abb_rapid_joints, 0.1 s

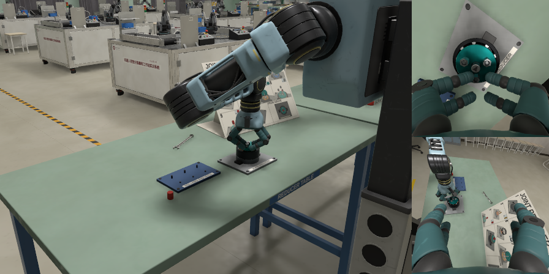R joints 0 65 18 125 -69 74 -141, 419 -216 345, 30 76 -58, 95 -22 21, 112, tips 19 -66 131, 19 66 131, -19 66 131, -19 -66 131. L joints 50 30 -83 116 53 -92 113, 329 50 55, 0 0 -100, -87 -50 0, 15, tips 19 14 109, 19 -17 111, -19 -14 109, -19 14 109. Torso joints 773. Base. Camera -345 885 525, 67 -64 -37, -70 -72 -1
T_ROB_R: MoveAbsJ [0.4,65.0,17.7,125.4,-68.8,73.7,-141.1], vmax, fine, tool0;
T_ROB_R: g_MoveTo 111.7;
T_ROB_R: Set_thumb [18.6,-65.9,131.1];
T_ROB_R: Set_index [18.6,65.7,131.2];
T_ROB_R: Set_middle [-18.6,65.7,131.2];
T_ROB_R: Set_ring [-18.6,-65.7,131.2];
T_ROB_L: MoveAbsJ [49.8,30.4,-83.1,116.0,52.7,-91.9,112.7], vmax, fine, tool0;
T_ROB_L: g_MoveTo 15.0;
T_ROB_L: Set_thumb [18.6,14.4,109.0];
T_ROB_L: Set_index [18.6,-16.7,110.6];
T_ROB_L: Set_middle [-18.6,-14.2,109.4];
T_ROB_L: Set_ring [-18.6,13.8,109.0];
Set_torso [773.2];
Set_base [0.0,0.0,0.0];

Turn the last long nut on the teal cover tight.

T_ROB_R: MoveAbsJ [0.5,65.1,17.6,125.4,-68.8,73.6,-141.1], vmax, fine, tool0;
T_ROB_L: MoveAbsJ [50.5,32.5,-82.1,115.1,53.9,-90.8,109.6], vmax, fine, tool0;
T_ROB_L: g_MoveTo 6.4;
T_ROB_L: Set_thumb [18.6,14.3,108.4];
T_ROB_L: Set_index [18.6,-7.7,105.6];
T_ROB_L: Set_middle [-18.6,-14.1,109.4];
T_ROB_L: Set_ring [-18.6,13.7,109.2];
Set_base [-0.2,0.0,0.0];
